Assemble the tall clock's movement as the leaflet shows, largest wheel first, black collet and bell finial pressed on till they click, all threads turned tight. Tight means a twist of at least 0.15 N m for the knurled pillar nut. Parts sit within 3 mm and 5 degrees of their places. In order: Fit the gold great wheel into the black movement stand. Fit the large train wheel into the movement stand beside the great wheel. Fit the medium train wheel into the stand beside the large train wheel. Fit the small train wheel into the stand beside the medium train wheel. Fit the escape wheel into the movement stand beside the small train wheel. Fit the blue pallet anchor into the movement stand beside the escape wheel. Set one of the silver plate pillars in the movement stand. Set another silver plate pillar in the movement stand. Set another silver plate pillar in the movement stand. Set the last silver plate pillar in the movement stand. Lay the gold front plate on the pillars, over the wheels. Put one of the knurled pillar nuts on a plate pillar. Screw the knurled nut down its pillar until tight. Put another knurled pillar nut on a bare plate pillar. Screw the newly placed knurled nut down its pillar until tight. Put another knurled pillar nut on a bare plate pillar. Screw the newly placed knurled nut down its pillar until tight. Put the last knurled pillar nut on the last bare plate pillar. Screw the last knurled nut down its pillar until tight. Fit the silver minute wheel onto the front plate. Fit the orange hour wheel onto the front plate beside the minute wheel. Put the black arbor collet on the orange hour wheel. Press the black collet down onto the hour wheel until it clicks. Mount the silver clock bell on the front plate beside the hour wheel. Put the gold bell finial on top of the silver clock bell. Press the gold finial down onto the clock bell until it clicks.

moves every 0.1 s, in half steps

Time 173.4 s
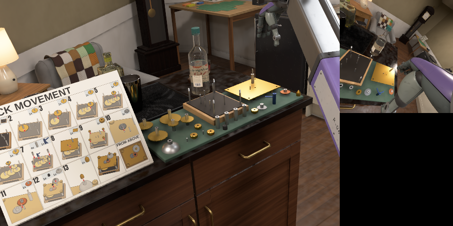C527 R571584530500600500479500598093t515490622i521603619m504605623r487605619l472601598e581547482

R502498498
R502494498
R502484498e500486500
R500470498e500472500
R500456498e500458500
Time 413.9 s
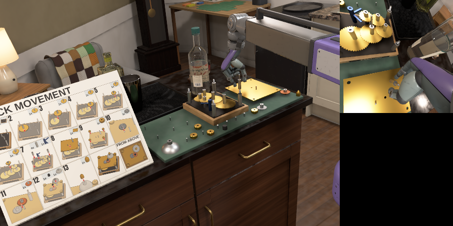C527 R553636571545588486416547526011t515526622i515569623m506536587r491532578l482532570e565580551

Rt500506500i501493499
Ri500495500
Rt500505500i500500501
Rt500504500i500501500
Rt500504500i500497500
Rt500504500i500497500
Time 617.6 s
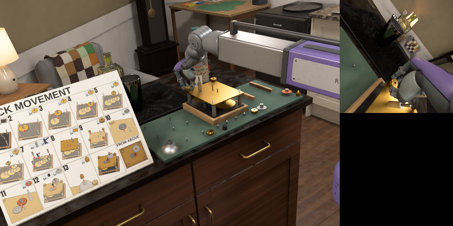C527 R502625546515598514430500572018t514530622i523563623m506563623r492529565l483530557e533577503

hold
R502500500500546500500t502510497i499495499m500494498
R500500500500592500500t502512496i499494499m500493497l501501501
R500498502500618498500l501501500
R502498502500620498500m500492497r500500498
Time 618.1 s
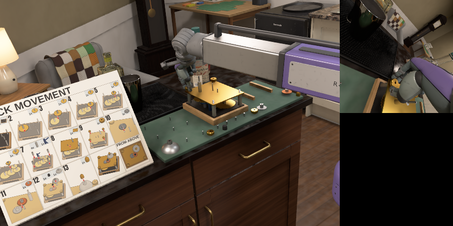C527 R502625547520598502483501599017t514531622i524563623m506563623r492529565l483531557e521577501

R502498502500622498500i499493499l501500500
R502498502502614498500t502513496
R502498500502574498500m500492497
R502498498500532498500t502510497i499495499m500494498
R502498498498504498500t501503499i500499500m500498499r500500499
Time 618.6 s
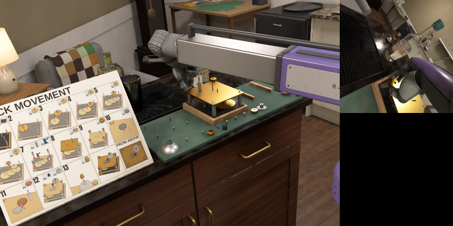C527 R502625547518598491546500589018t514530622i524562623m506563623r492529564l483531557e503577508

Rt501500500i500501500m499500500r500500501l500500501
Rt500499500m500501500r499500500l500501500
R502498498500498500500i500501500r500500499l500501500
Rt500499500i500501500m500501500r500500499l501500500
Rt501497500i500503500m500503500l500499500
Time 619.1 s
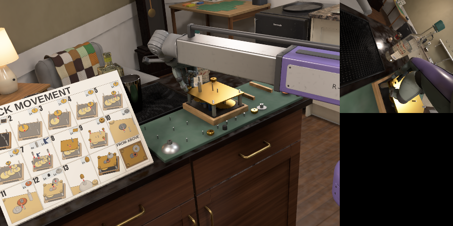C527 R502626547519598491544500590022t514528622i524565623m506565623r492529564l483531556e503577508

Rt501495500i499507500m500506500r500500503l500500502
Rt501496500i500506500l500500508
Rt500499500i500503500m500502500r499501509l500501510
R503498496500476500500l500500505
R503498496500432500500t500501500l501500505
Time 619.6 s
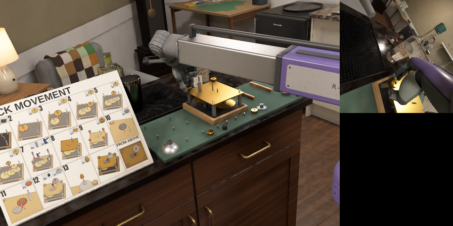C527 R501626547520598493534500594030t515525622i524571623m506570623r491530573l482531565e504577507

R503496492500398500500r500501503l500500505
R503496492500384502500r500501503
R503496492500380502500t500503500i500493500m500496500r500501503l500502504
R505498495502380502500t500505500i500492499m500494500
R505496497503406505500m500494500
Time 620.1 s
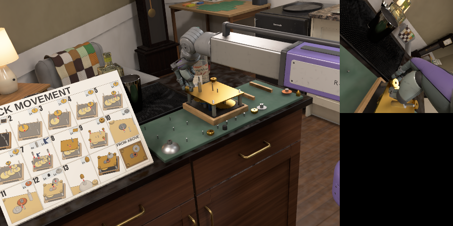C527 R502626546518598512440501580021t515529622i524564623m506565623r491531578l482532570e527577501

R504496499501450504500t500504500
Rt501503499m500498499r500500499
Rt501510497i499494499m500495498r500499497l501499498
R502498498500524502500t502517493i499491498m500492496r500499496l501499496
R502498500500568500500t502518493i498490498m500491496r500499496l502499496
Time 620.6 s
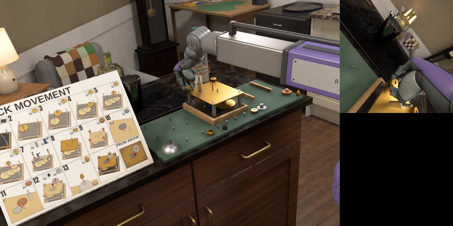C527 R502626546516598512439500579017t515531621i524563623m506563623r491530576l482532567e532577502

R500498502500604500500t502518493m500490496r500499496l502499496
R499496504500618500500t502517494i498489497r500499496l502500496
R501496504502622498500r500499496l501499496
R504496503500620498500r500499496l501499496
R504496501500596498500r500499496l500499496
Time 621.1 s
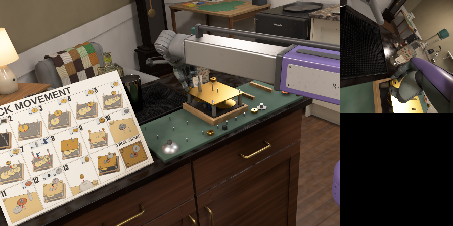C527 R502626547518598493533501594017t515531621i524562623m507563623r492529571l484530561e508577505

R502496500500552498500r500499496
R502496498t501509497i499495499m499495498r500500499l500501500
R502496498500500498500t501500500i500501500m500499500r500501502l500500502
R502496498500496498500t500499500m500501500
Ri500501500
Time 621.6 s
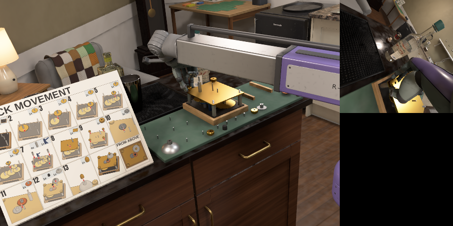C527 R502626547519598491545500589020t514529622i524564623m507565623r492529571l483530561e502577508

Rt500499500m500501500
Ri500501500
Rt500496500i500504500m500504500
hold
Rt500498500r500500502l500501502
R502498498500498500500i500502500m500502500r500501503l500501505
R503498496500464500500t501500500r500501503
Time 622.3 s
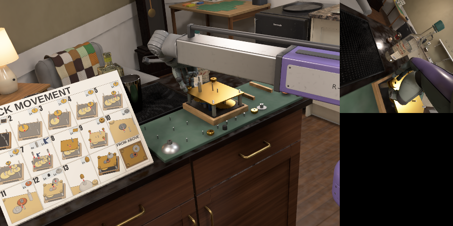C527 R502626547519598491544500590029t514525622i524568623m507569623r492530573l483530563e502577508

R503498494500418502500r500501503l500500504
R505496493500390502500r499501503
R503496492500382502500t500501500m500498500r499501503l499502505
R503498494502382500500t500504500i499496500m500495500
R505498495502384502500m500494500
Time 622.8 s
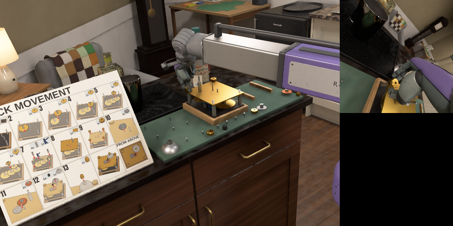C527 R502626546520598507460501592027t515527622i524568623m507568623r491531578l482532569e524577501

R505496497502418502500t500504500i500495500m500495500
R504494499501462504500t500504500i500496500m500499500
Rt500501500i500499500m500498499
R502498498500502502500t501509497i499497499m499494498r500499497l501500499
R502498500500538500500t501516494i499493498m499490496r501499496l501499496
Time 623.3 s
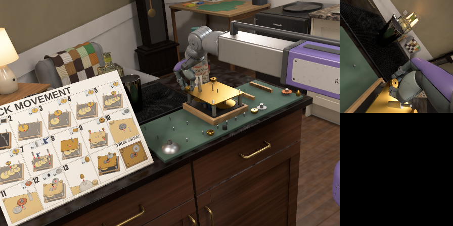C527 R502626546515598515430500572020t515530622i524564623m506565623r491531578l482532569e533577503

R502498502500582500500i499493498
R500498502500612500500t501516494i499491498m500490496r500499496l501499496
R499496504500620500500t502518494i499490498m500489496r500499496l501500496
R501496504500620500500r500499496l501500496
R504496503500618498500r500499496l501500496
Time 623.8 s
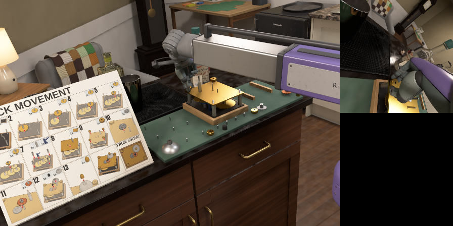C527 R502626547519598497510501599017t514531622i524562623m506563623r492530572l483531563e512577503

R504496501501584496500i498492498m499490496r500499496l501500496
R502496500501540496500t502515494i498493498m499492497
R502496498500508498500t501507498i499497499m500497499r500501500l500500501
Rt500499500i501500500m501500500r500501502
R502498498500498500500i501500500m501500500
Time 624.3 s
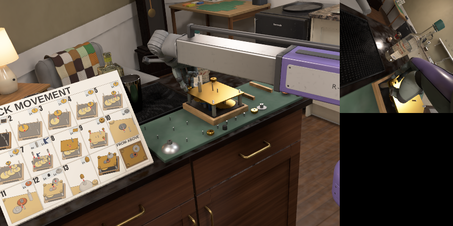C527 R502626547518598491545500589019t514530622i524563623m506564623r492530570l484531560e502577508

R502498498500498500500t500499500i500501500m500500499r500500501l500500502
Rm500501500l500500501
Rt500498500i500502500m500502500
Rt500495500i500505500m500506500r500500501l500500502
Rr500501503l499500502
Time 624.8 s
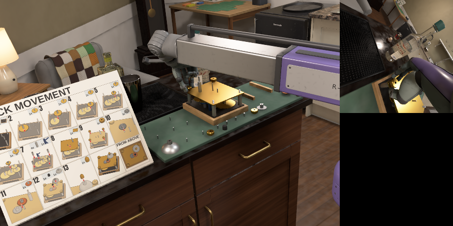C527 R502626547519598491544500590028t514526622i525568623m506569623r492530572l483531562e502577508

Rt501498500i499503500l499500502
R502496498500486500500m500501500r499501504l499501507
R503496496500446500500i499501500m500499500r499501504
R503498494500406500500m500499500l500501506
R505498493500386502500r500500501l500501502
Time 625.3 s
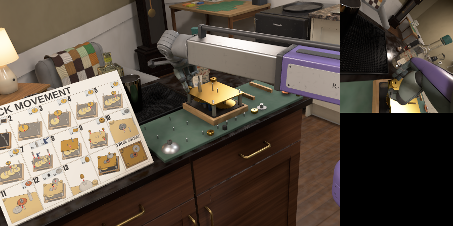C527 R502626547522598499503501600030t515525622i524570623m506570623r491532578l482532569e510577503

R503498492500382502500t500502500i500498500m500497500l500501502
R505496493502380502500t500505500i500496500m500495500
R505496495502394502500i500496500m500495500
R504496499501436504500t500504500i500496500m500495500
R502496500t500504500i500496500m500499500
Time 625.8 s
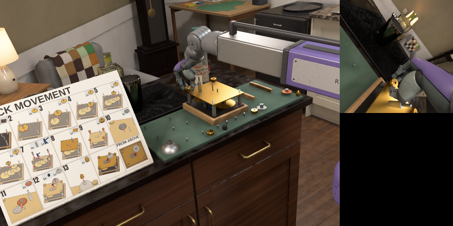C527 R502626546516598514430500572021t515529622i524565623m506565623r491531578l482532570e533577503

Rt500505498i500498499m500497498l501500500
R502498498500514502500t501513495i499495498m500494497r500499496l501499497
R502498500500556500500t502519493i499492498m499490496l501499496
R500498502500596500500r500499496l502499496
R499498504500616500500r500499496l502500496
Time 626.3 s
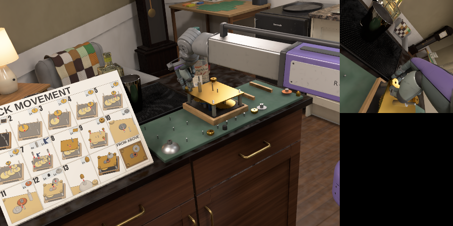C527 R502626546519598506467501594017t514531621i524563623m506564622r491530575l483531566e526577501

R501496504502620498500i498492498r500499496l501500496
R501496504500622498500r500499496l501499496
R504496503500608498500r500499496l500499496
R504496501500566498500r500499496l500500496
Rt502512496i499495499m500494498r500500498l500500499
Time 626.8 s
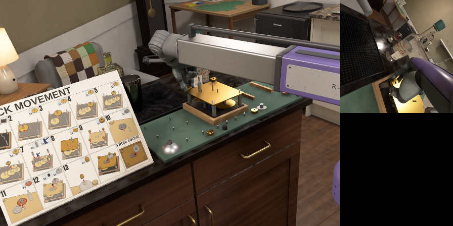C527 R502626547518598491545500589017t515531621i523563623m505563622r492529569l483531559e503577508

Rt500503500i500499500m500499500r500500501l500500502
R502496498500498498500t500499500i500501500m500501500r500501503l500500502
Rl500500502
R502498498t500500499i500501500m500501500
Rt500499500
Rt500497500i500503500m500504500
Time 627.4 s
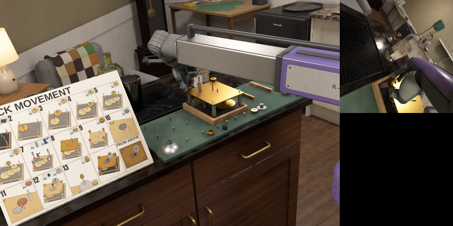C527 R502626547519598491545500589022t514529622i523566623m505565623r492530572l483530561e502577508

Rt500497500m500503500
Rm500503500r500500501l500500502
R502498498500478500500i500501500r500501503
R503498496500436500500i500501500m501501500l500500502
R503496494500400502500t501499500i500501500m501501500r500501504l499502507
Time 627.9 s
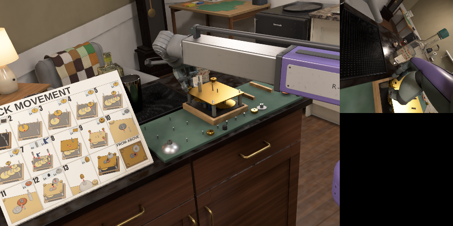C527 R502626547521598496518500598028t514526621i523569623m506569623r492531575l483530564e507577505

R503496492500384502500i500501500
R503496492500382502500t500502500i500498500m500497500r500501503l499502506
R505498495502382502500t500504500i500496500m500495500
R505496497502402502500m500495500
R504496499501444504500t500503501i500496500m500496500
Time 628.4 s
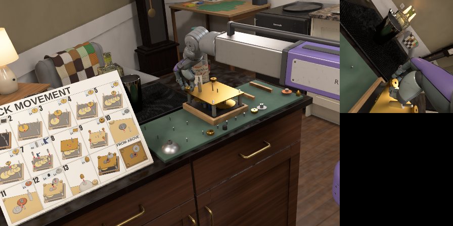C527 R502626546517598514433501574022t515529622i524566623m506565623r492532579l482533570e531577502

Rt500503501i500497500m500499500
Rt500505499m500497499r500499499l501500500
R502498498500522500500t501512495i499495498m500494497r500499496l501499497
R502500500500564500500t502519492i499492498m499490496l501499496
R500498502500602500500t502517493r500499496l502499496
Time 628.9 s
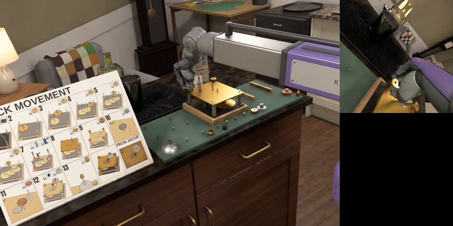C527 R502626546518598509452501588018t515531621i524564623m506564622r492531575l482532567e529577501

R500496502500618500500t502517494i499490498m499489496r500499496l502500496
R499496504502620498500r500499496l501500496
R501498504500622498500m500490496r500499496l501499496
R504496503500602498500r500499496l500499496
R502496500500558498500i498492498r500499496l500500496
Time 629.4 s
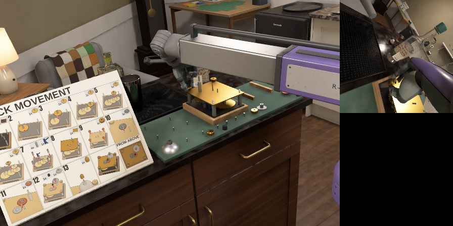C527 R502626547518598491543501590017t515531621i524563623m506563622r492529570l483530560e505577507

Rt501510497i499496499m500495498r500500499l500500499
R502496498500500498500t500501500i500499500m500499500r500501502l500500502
Rt500499500i501500500m500501500
R502498498500498500500i500501500
Rt500500499m500501500
Rt500499500i500501500
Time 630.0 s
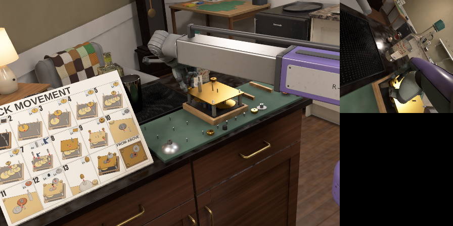C527 R502626547518598491545500589021t515529621i524565623m506565623r492530571l483531562e503577508

Rt500496500i500504500m500504500
hold
Rt500498500r500500502l500501502
Ri500502500m500502500r500501503l500500504
R502496498500472500500l500500505
